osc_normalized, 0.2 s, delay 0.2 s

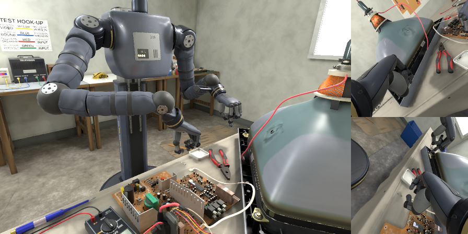R 456 -24 746, 14 -2 -99, -13 99 -4, 7, tips 17 32 106, 18 63 108, 6 44 74, -10 40 66, -22 39 60. L 435 225 802, 32 1 -95, -95 5 -32, 0, tips 21 -44 80, 18 -47 124, 6 -44 75, -10 -40 66, -22 -39 60. Base. Camera 955 -409 1108, -78 53 -34, 55 83 2

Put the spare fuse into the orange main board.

[-0.003, -0.006, -0.038, 0.000, 0.000, 0.008, 0.86, 0.000, 0.000, 0.000, 0.000, 0.000, 0.000, 0.000, 0.000, 0.000, 0.000, 0.000, 0.000, 0.000, 0.000, 0.000, 0.000, 0.000, 0.000, 0.000, 0.000, 0.000, 1.00, 0.000, 0.000, 0.000, 0.000, 0.000, 0.000, 0.000, 0.000, 0.000, 0.000, 0.000, 0.000, 0.000, 0.000, 0.000, 0.000, 0.000, 0.000]
